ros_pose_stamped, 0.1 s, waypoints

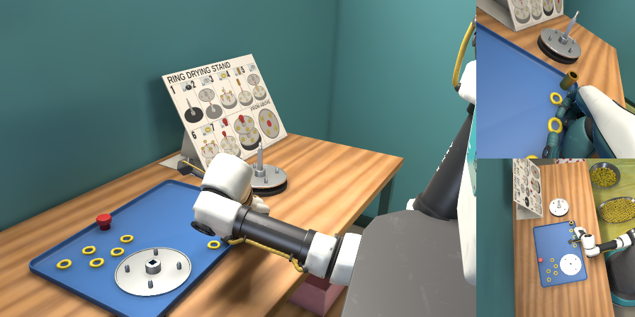R 437 -318 0, 17 -2 -98, -14 -99 0, 13, tips 17 26 106, 18 65 107, 6 43 74, -10 40 66, -21 39 59. Base. Camera 137 380 502, 36 -85 -39, -92 -39 0
pose: {position: {x: 0.4372, y: -0.3179, z: -0.0005}, orientation: {x: 0.994, y: -0.070, z: 0.087, w: 0.006}}
gripper: {position: 0.0126}
thumb: {thumb_x: 0.0175, thumb_y: 0.0265, thumb_z: 0.1060}
index: {index_x: 0.0178, index_y: 0.0647, index_z: 0.1073}
middle: {middle_x: 0.0064, middle_y: 0.0434, middle_z: 0.0737}
ring: {ring_x: -0.0099, ring_y: 0.0404, ring_z: 0.0657}
little: {little_x: -0.0213, little_y: 0.0390, little_z: 0.0593}
base: {forward: 0.0000, left: 0.0000, turn_left: 0.000}

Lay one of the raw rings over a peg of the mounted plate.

pose: {position: {x: 0.4374, y: -0.3183, z: 0.0018}, orientation: {x: 0.994, y: -0.069, z: 0.088, w: 0.005}}
gripper: {position: 0.0078}
thumb: {thumb_x: 0.0174, thumb_y: 0.0293, thumb_z: 0.1049}
index: {index_x: 0.0185, index_y: 0.0614, index_z: 0.1063}
middle: {middle_x: 0.0063, middle_y: 0.0434, middle_z: 0.0722}
ring: {ring_x: -0.0099, ring_y: 0.0404, ring_z: 0.0631}
little: {little_x: -0.0207, little_y: 0.0390, little_z: 0.0567}
base: {forward: 0.0004, left: -0.0001, turn_left: 0.000}
